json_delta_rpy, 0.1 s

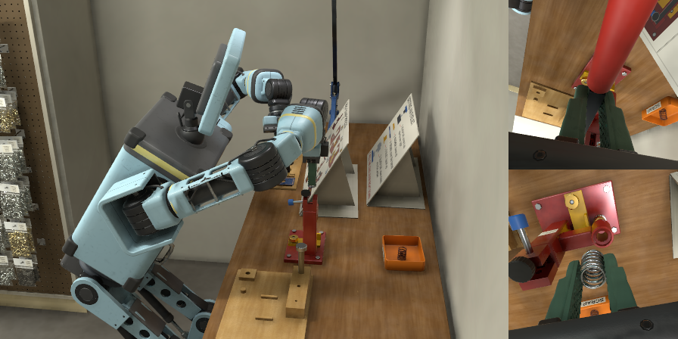R 480 50 219, 0 -1 -100, 0 100 -1, 23. L 371 227 216, 12 -48 -87, 97 26 -1, 14. Base. Camera 617 -1642 1041, -16 89 -42, 99 17 -3

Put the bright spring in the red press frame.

{"right": {"position": {"x": -0.4, "y": 3.1, "z": -13.4}, "grip": 0.00}, "left": {"grip": 0.00}}
